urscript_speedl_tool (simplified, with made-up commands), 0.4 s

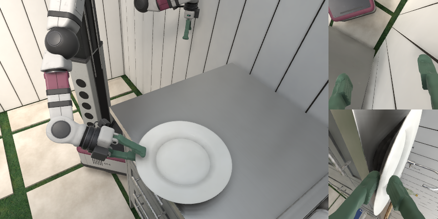R -35 531 361, 92 40 -4, 40 -92 -1, 13. L 156 531 1129, 0 100 0, 20 0 98, 100. Camera 568, 5 70 71, 100 -7 0

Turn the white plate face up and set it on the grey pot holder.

right: speedl(in_tool([-0.003, 0.006, -0.113, 0.00, 0.02, -0.01]), a=5)
right: rq_move(140)
left: speedl(in_tool([0.000, 0.000, 0.000, 0.00, 0.00, 0.00]), a=5)
left: rq_move(0)
